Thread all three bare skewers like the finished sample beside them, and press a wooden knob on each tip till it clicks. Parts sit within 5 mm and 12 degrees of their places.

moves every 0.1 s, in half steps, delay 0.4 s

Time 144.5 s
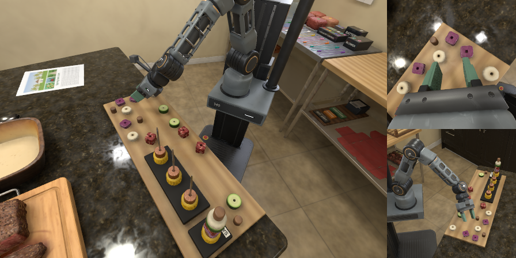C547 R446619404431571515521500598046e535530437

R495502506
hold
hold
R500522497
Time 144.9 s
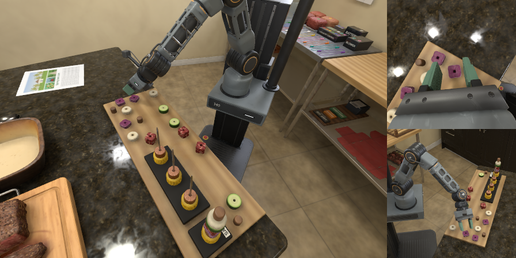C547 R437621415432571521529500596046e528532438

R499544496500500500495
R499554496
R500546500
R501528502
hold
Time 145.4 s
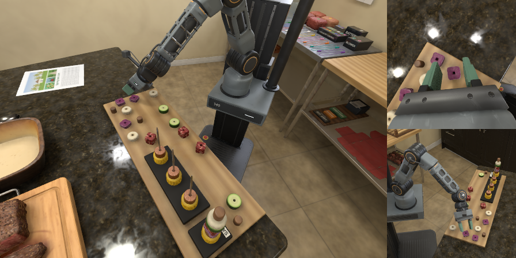C547 R437623415432570521529500596046e526534437

R500500500500500500497
hold
R500500500500500500495
hold
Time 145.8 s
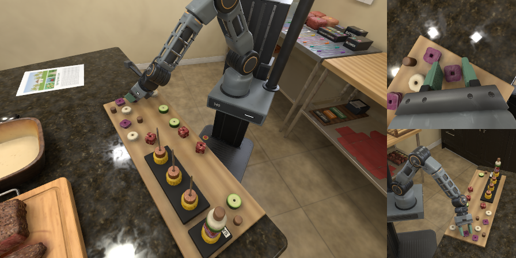C547 R437631415432570521529500596041e523536435

hold
hold
R500500500499500498497
hold
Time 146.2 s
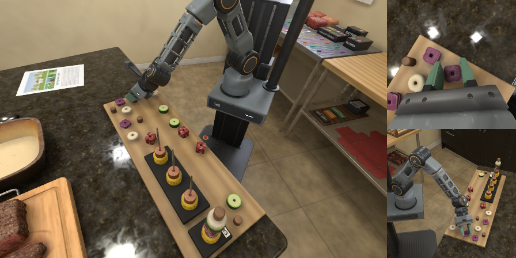C547 R437631415432570521529500596035e523536435

R500500500500500500500
hold
hold
R506482491
R513462481
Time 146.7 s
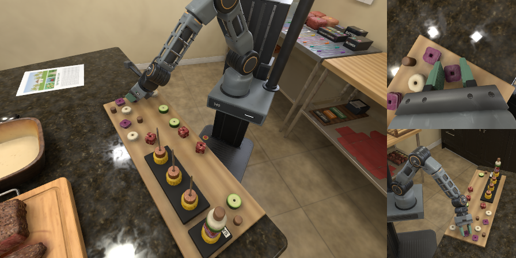C547 R437631415433571520529500596034e523536435

R527444459500496500500
R541440437500490500500
R551442419500480500500
R556448412500474500500
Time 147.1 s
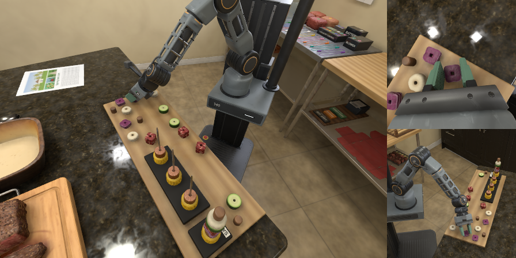C547 R437629414432571521529500596034e525535436

R556454410500470500500
R559458406500468500500
R559460403499466498500
R559462403499466498500
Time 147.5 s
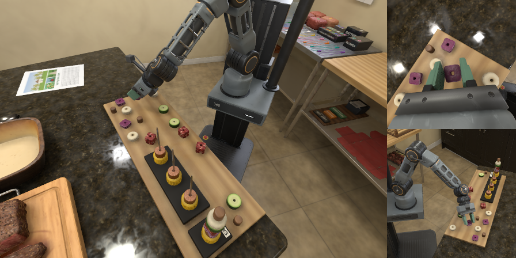C547 R446617400430570514519500598034e535530436

R560464404500466500500
R562466403500466500500
R561466402500466500500
R561468402500466500500
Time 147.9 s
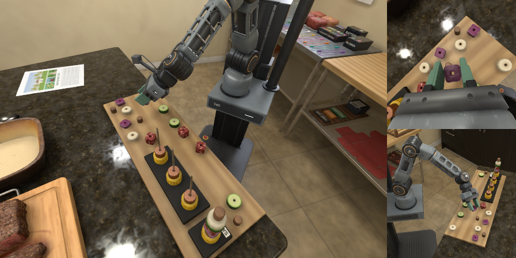C547 R459608381429571498497500600034e543528436

R561470402500466500500
R562470403499466498500
R562470403499468498500
R560470404500472500500
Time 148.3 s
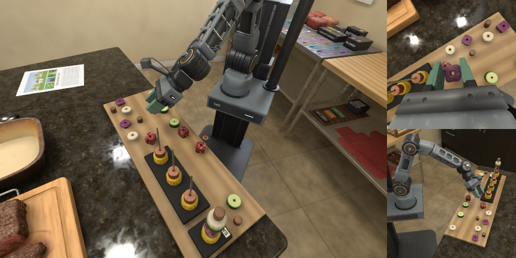C547 R470602364431571483476500597034e546528435

R559472403500478500500
R559472403500486500500
R559474403499492498500
R557476404
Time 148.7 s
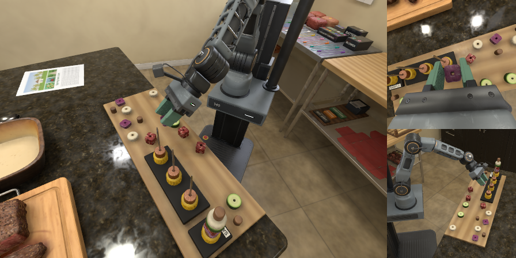C547 R483595343437571467453500589034e548528431

R553480407
R546484412
R531496429
R516504453
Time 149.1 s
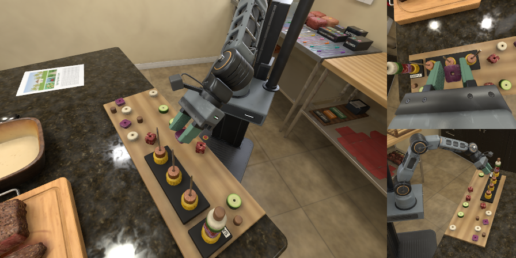C547 R497589320442571460443500582034e549534418

R504504478
hold
R500500500
hold
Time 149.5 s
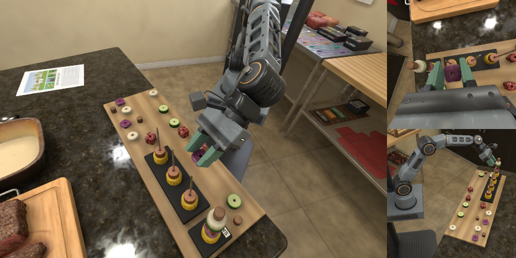C547 R506587304442571460443500582034e550542406

R496500498
R488500494
R478500486
R474502484500502500500
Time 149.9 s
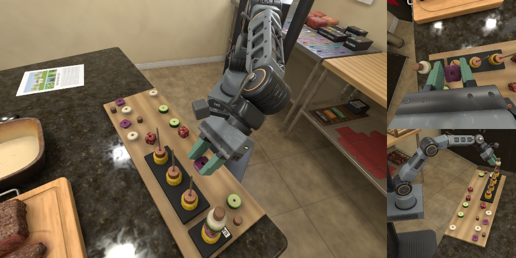C547 R506587302442571460443500582034e550543405

R475502486
R483504490
R491508494
R499514498
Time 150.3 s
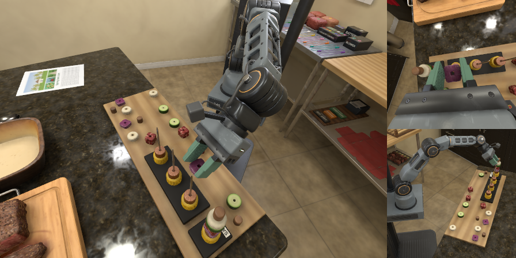C547 R502588300442571460444500583034e548546403

R500518500
R500530500
R500542500
R500562500
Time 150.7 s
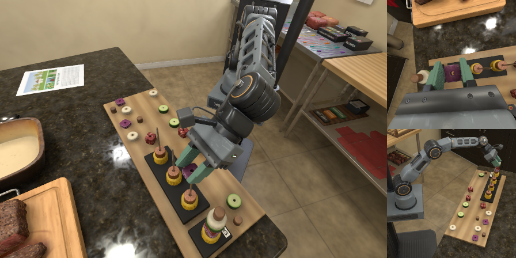C547 R500589298442571461444500583034e547548401

R500576500
R499582498
R499574498
R500556500
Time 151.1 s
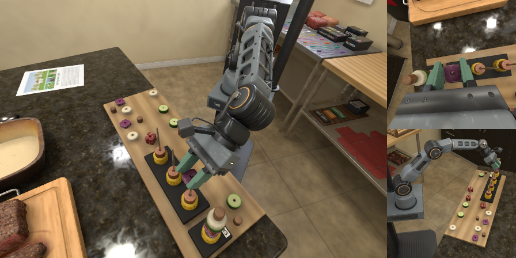C547 R500598298442571460444500583034e547549400

R500534500500500500509
R500516500
R500506500
hold
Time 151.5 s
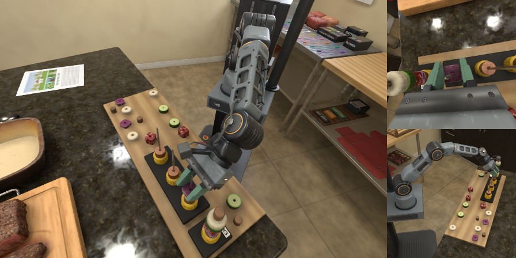C547 R500613298442571461444500583035e546552397

hold
hold
hold
hold
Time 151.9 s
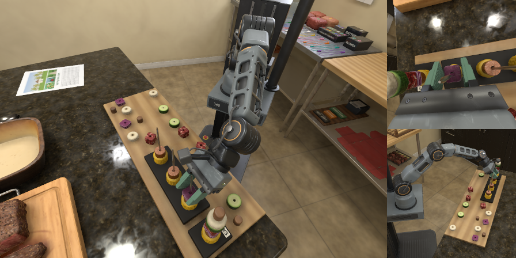C547 R500615298442571461444500583044e546553397

R510482508
R520464518500500500503
R530440535498504501500
R530430550500508500500
R521430568500514500500
R505442584500522500500
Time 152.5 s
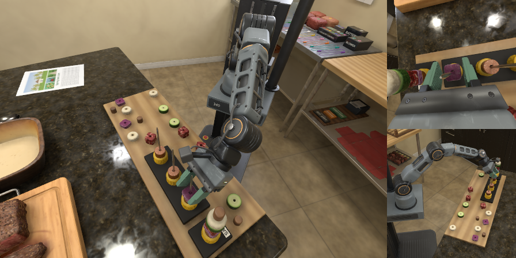C547 R502612300442571460444500583044e547550399

R483462595500528500500
R466480602502532499500
R452502602502534499500
R440514600500534500500
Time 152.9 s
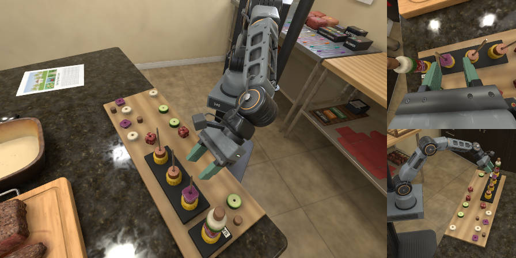C547 R506598313438570466452500588047e551539411

R431524594500534500500
R425528589500534500500
R421532582503534500500
R417532577503534500500
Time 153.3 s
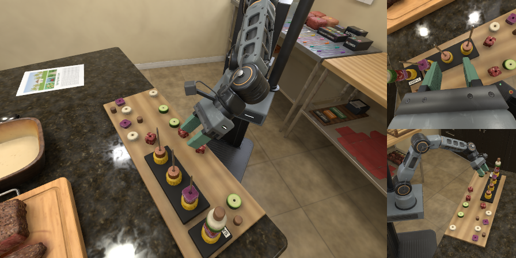C547 R497597334432571481473500596047e551532421

R414534572500534500500
R412536566500532500500
R410536563500532500500
R409536558500532500500
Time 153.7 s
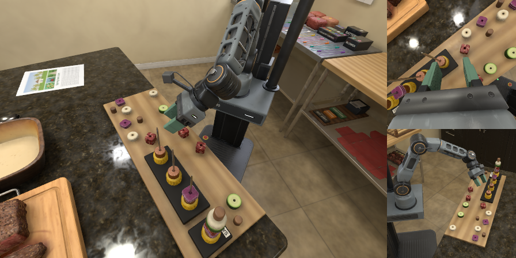C547 R481603351429571498497500600047e546532423

R407536555500532500500
R406538551501532502500
R410536546501528502500
R415534539500520500500
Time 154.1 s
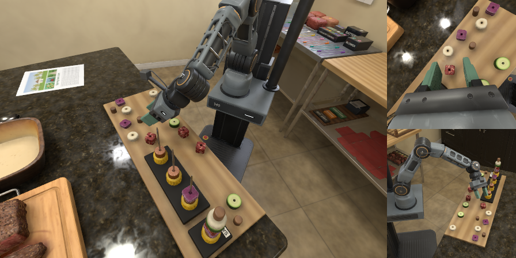C547 R464610363431571512517500598047e540534422

R434526531500512500500
R455518519
R477508509
hold
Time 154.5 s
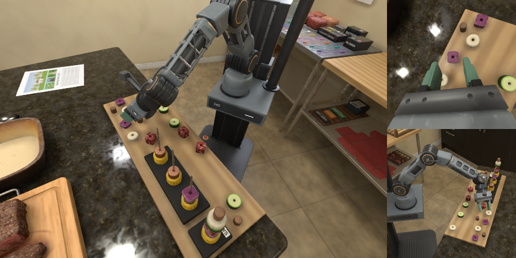C547 R445617373435571527538500593047e528542418

hold
hold
hold
R499522498
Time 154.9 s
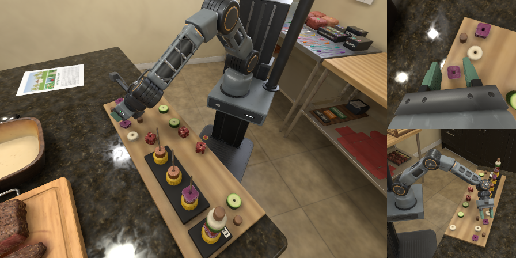C547 R437621377436571529541500591047e521546417

R499544498500500500495
R499554498
R499544498
R500528500
hold
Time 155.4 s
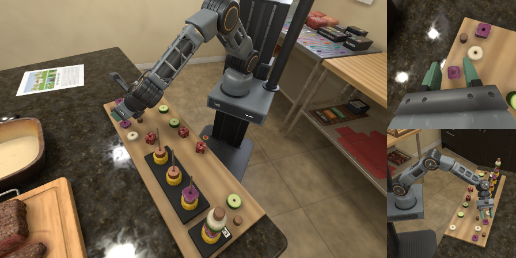C547 R437624377436571529541500591047e520548416

R501500502500500500496
hold
R500500500500500500495
hold
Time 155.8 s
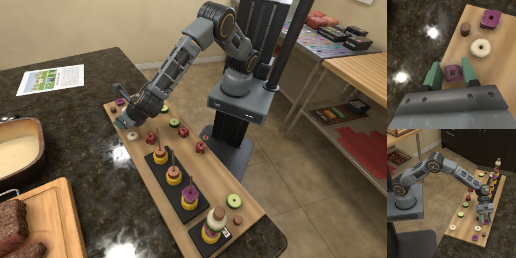C547 R437631376436571529541500591042e518551414

hold
hold
hold
R503480498500498500497
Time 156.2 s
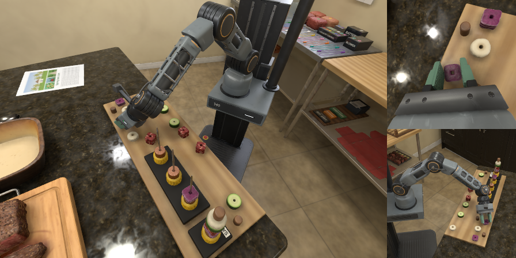C547 R437631376436571529541500591035e519550414

R509458496500494500500
R526432489500486500500
R542420480500478500500
R563420471500470500500
R575428465500466500500
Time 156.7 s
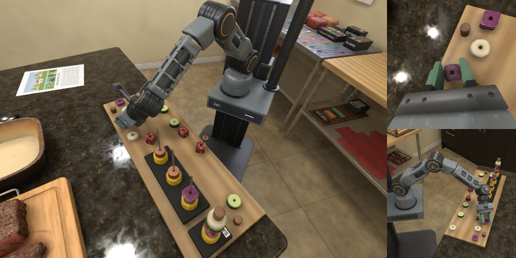C547 R437627376435571528539500592034e520548415

R584436459500462500500
R587442454500462500500
R586446448500462500500
R583450440500464500500
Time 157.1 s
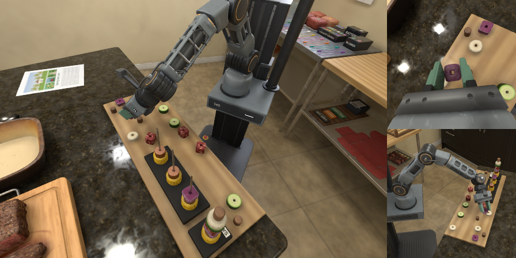C547 R449611371431570514520500598034e532537422

R579454431502464499500
R576456423502462499500
R569458418499462498500
R566460413499462498500
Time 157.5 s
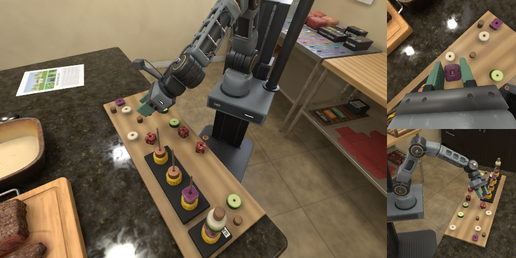C547 R467600360429570495493500600034e543530429

R564464407500462500500
R559468406500462500500
R550476411500468500500
R539488419500476500500
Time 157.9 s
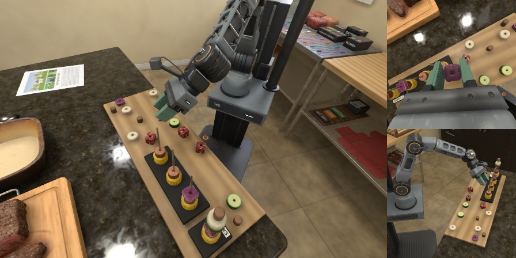C547 R482591343433571476467500594034e548529429

R521502439500486500500
R505512462499492498500
R497510482
hold
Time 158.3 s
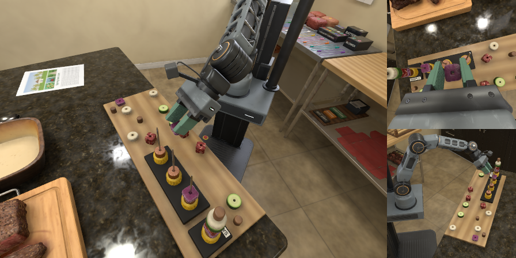C547 R493586325440571462446499584034e549532423

hold
R500498503
R498498501
R488500494498502501500
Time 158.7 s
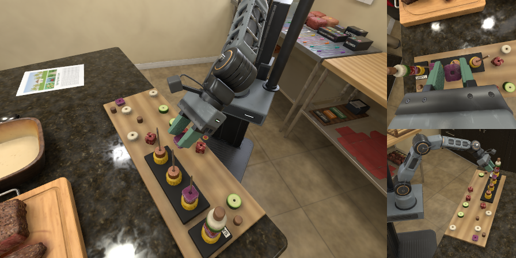C547 R494588319442571460443500582034e548534419

R479502488
R475502486500502500500
R478502486500504500500
R484504491
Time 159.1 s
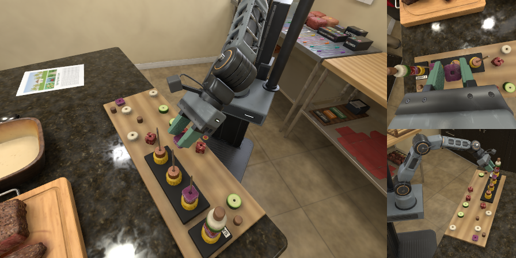C547 R493587319442571460444500583034e548534418

R492508496
R497512500
R500518500
R499530498
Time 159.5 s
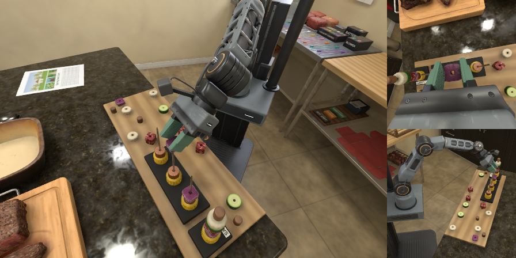C547 R489588316441570461445500584034e546537415

R500544500
R500562500
R500576500
R499580498
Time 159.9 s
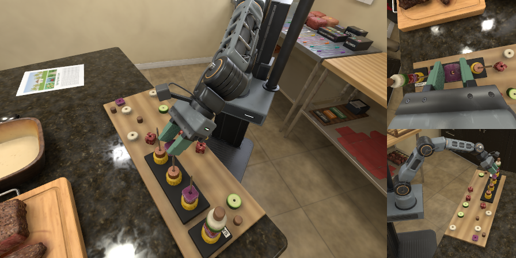C547 R489592316441570461445501584034e545537414

R499572498
R500554500
R500536500500500500510
R500518500
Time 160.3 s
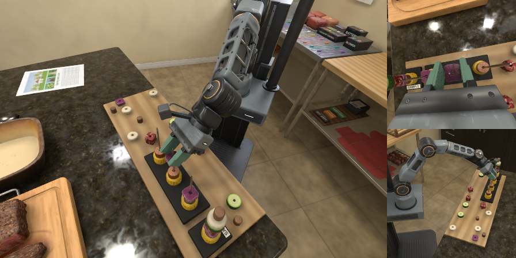C547 R488607316441570461445500584034e544540411

R500506500
hold
hold
hold
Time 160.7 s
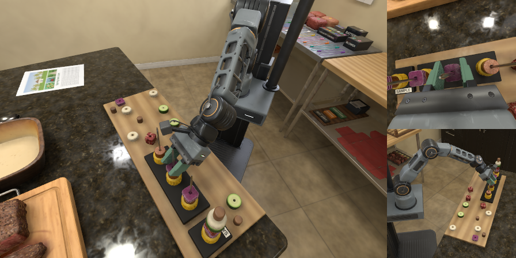C547 R488615316441570461445500584034e543542408

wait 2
R518498512
R537498528501498502500
R555496547501494502500
R558498559500492500500
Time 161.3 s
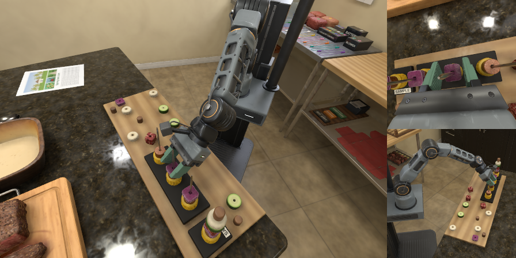C547 R488615316441570461445500584044e543542408

R549502571500490500500
R530504579502490499500
R506506581502490499500
R482510586500492500500
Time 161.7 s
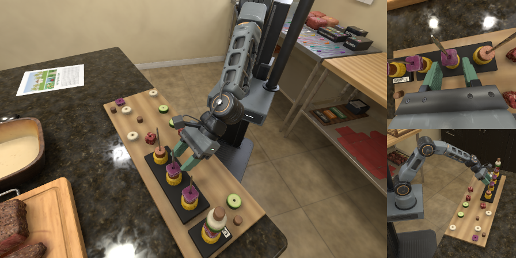C547 R497615323441570460443500582044e546538413

R462514590
R452516592500498500500
R461516583
R477518572
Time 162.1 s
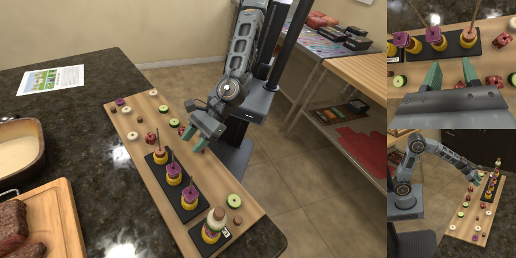C547 R500616342445570455437500578044e550529428

R495514549
R506512533
R507506514
R503504505
